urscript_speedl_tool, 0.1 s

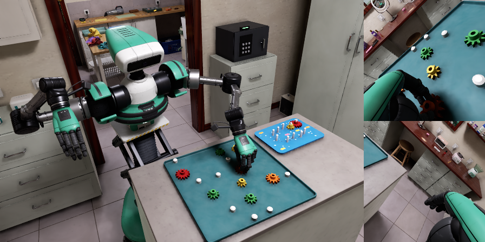R -393 517 722, -1 100 0, 50 0 -87, 96, tips 15 -12 123, 21 106 124, 4 106 125, -13 107 122, -28 104 102. L 199 764 848, 0 100 0, -32 1 95, 16, tips 15 -30 124, 24 -61 125, 7 -62 126, -9 -40 66, -21 -39 59. Base. Camera 1665, -4 52 85, 100 7 0

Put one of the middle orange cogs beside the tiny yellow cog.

speedl(in_tool([0.000, 0.000, 0.000, 0.00, 0.00, 0.00]), a=5) # right
rq_move(0) # right
set_thumb([0.000, 0.000, 0.000]) # right
set_index([0.000, 0.000, 0.000]) # right
set_middle([0.000, 0.000, 0.000]) # right
set_ring([0.000, 0.000, 0.000]) # right
set_little([0.000, 0.000, 0.000]) # right
speedl(in_tool([0.000, 0.000, 0.000, 0.00, 0.00, 0.00]), a=5) # left
rq_move(255) # left
set_thumb([-0.001, -0.052, -0.005]) # left
set_index([0.000, 0.000, 0.000]) # left
set_middle([-0.005, 0.014, -0.003]) # left
set_ring([0.000, -0.007, -0.010]) # left
set_little([-0.002, -0.010, 0.000]) # left
set_base([0.000, 0.000, 0.00])
